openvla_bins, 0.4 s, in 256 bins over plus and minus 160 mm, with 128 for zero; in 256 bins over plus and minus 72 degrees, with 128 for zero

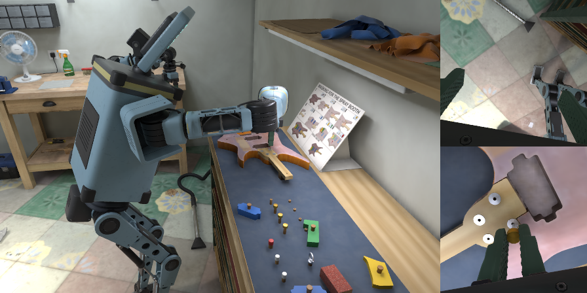R 223 -20 1370, 2 89 46, 5 -46 88, 14. L -262 -293 1701, 3 88 47, 50 39 -77, 110. Base. Camera 711, -2 -89 -46

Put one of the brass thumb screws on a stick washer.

128 130 128 128 128 128 0 128 128 128 128 128 128 255 128 128 128
